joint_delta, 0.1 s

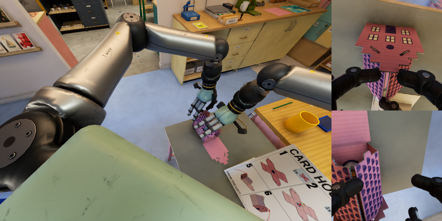R joints 98 27 -104 104 -68 24 26, 433 -42 141, -30 23 -93, -74 56 38, 57, tips 0 -38 135, 23 103 129, 0 37 137, -23 100 131. L joints 99 17 -105 86 -71 22 -56, 523 19 137, -18 -19 -97, 80 -60 -3, 17, tips 0 21 129, 23 -79 145, 0 -14 130, -23 -78 145. Torso joints 758. Base. Camera 119 34 653, 49 27 -83, 48 -88 0

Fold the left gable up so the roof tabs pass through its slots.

R500500500500500500500501t500499501i500500499m500500500r500504496 L500497502501499499505485t500497499i500500500m500507496r500499500 B500500500
